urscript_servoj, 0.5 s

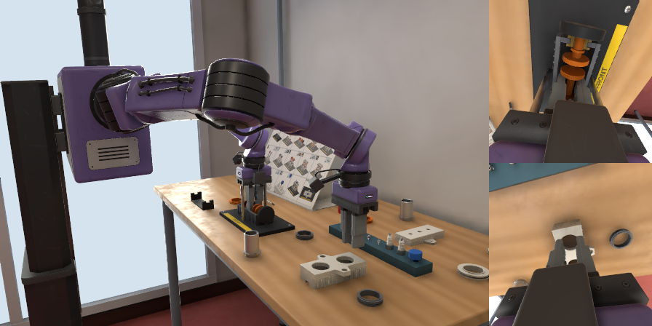R joints 106 72 54 95 -63 -82 47, 487 -428 78, 0 0 -100, -4 -100 0, 21. L joints 91 11 69 88 -64 -83 8, 457 -20 51, -2 1 -100, -100 3 2, 18. Torso joints 791. Base. Camera -73 -1070 416, 42 89 -19, 90 -44 -4
servoj([1.8532, 1.2556, 0.9507, 1.6631, -1.0995, -1.4383, 0.8254]) # right
rq_move(197) # right
servoj([1.5828, 0.1933, 1.1986, 1.5380, -1.1162, -1.4405, 0.1463]) # left
rq_move(207) # left
set_torso([0.791])
set_base([0.000, 0.000, 0.0000])

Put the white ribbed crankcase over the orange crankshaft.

servoj([1.8278, 1.2616, 0.9333, 1.6853, -1.1392, -1.3913, 0.8202]) # right
rq_move(106) # right
servoj([1.5822, 0.1944, 1.1993, 1.5389, -1.1178, -1.4385, 0.1452]) # left
